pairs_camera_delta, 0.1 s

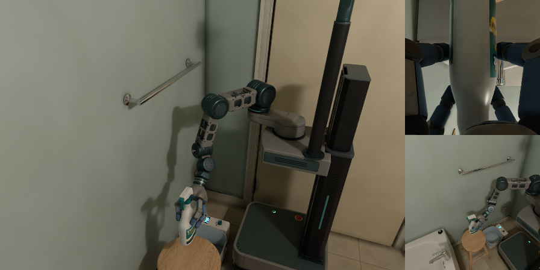R -64 368 1230, -30 87 -38, 51 -19 -84, 71, tips 0 -48 156, 49 0 157, 0 43 157, -42 0 157. Camera 1589, 0 -87 -49

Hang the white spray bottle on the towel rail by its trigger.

position x=-6 y=-59 z=-3 rotation rx=-0.5 ry=-0.2 rz=+0.0 grip=-15 thumb thumb_x=+0 thumb_y=+18 thumb_z=-5 index index_x=-31 index_y=+0 index_z=-10 middle middle_x=+0 middle_y=-31 middle_z=-12 ring ring_x=+31 ring_y=+0 ring_z=-13
